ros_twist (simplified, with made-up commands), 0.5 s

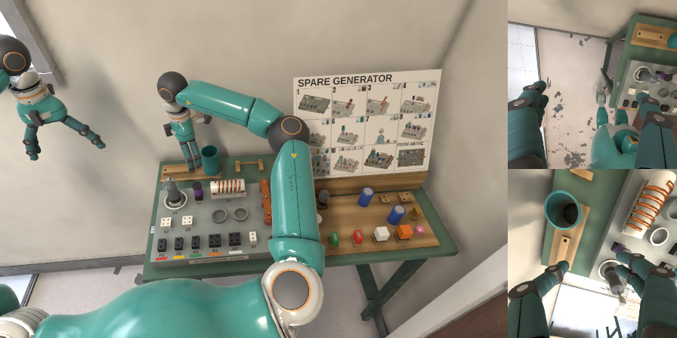R 558 -54 972, -2 0 -100, -95 -30 2, 68, tips 0 -43 145, 12 42 147, -12 42 147. L 507 215 1110, 0 0 -100, 0 -100 0, 126, tips 0 75 145, 12 -74 147, -12 -74 147. Base. Camera -87 -134 1621, 65 -11 -75, -18 -98 -1

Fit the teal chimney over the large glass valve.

right_twist: {linear: {x: 0.107, y: -0.095, z: -0.054}, angular: {x: 0.00, y: -0.01, z: 0.20}}
right_gripper: {position: 0.068}
right_thumb: {thumb_x: 0.000, thumb_y: 0.000, thumb_z: 0.000}
right_index: {index_x: 0.000, index_y: 0.000, index_z: 0.000}
right_middle: {middle_x: 0.000, middle_y: 0.000, middle_z: 0.000}
left_twist: {linear: {x: 0.000, y: 0.000, z: 0.000}, angular: {x: 0.00, y: 0.00, z: 0.00}}
left_gripper: {position: 0.126}
left_thumb: {thumb_x: 0.000, thumb_y: 0.000, thumb_z: 0.000}
left_index: {index_x: 0.000, index_y: 0.000, index_z: 0.000}
left_middle: {middle_x: 0.000, middle_y: 0.000, middle_z: 0.000}
cmd_vel: {linear: {x: 0.000, y: 0.000}, angular: {z: 0.000}}
